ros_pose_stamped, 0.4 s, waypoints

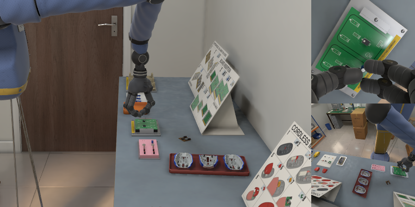R 640 123 843, 0 0 -100, -91 -42 0, 0, tips 0 -12 158, 15 10 161, -15 6 159. Base. Camera 329 -2058 1554, 17 94 -29, 99 -17 2
pose: {position: {x: 0.6399, y: 0.1226, z: 0.8434}, orientation: {x: -0.843, y: 0.538, z: -0.001, w: 0.001}}
gripper: {position: 0.0000}
thumb: {thumb_x: 0.0000, thumb_y: -0.0121, thumb_z: 0.1585}
index: {index_x: 0.0152, index_y: 0.0103, index_z: 0.1612}
middle: {middle_x: -0.0152, middle_y: 0.0064, middle_z: 0.1585}
base: {forward: 0.0000, left: 0.0000, turn_left: 0.000}

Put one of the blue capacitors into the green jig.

pose: {position: {x: 0.6422, y: 0.1725, z: 0.8209}, orientation: {x: -0.907, y: 0.422, z: 0.004, w: 0.004}}
thumb: {thumb_x: 0.0000, thumb_y: -0.0097, thumb_z: 0.1565}
index: {index_x: 0.0152, index_y: 0.0054, index_z: 0.1587}
middle: {middle_x: -0.0152, middle_y: 0.0062, middle_z: 0.1583}
base: {forward: 0.0005, left: 0.0004, turn_left: 0.001}
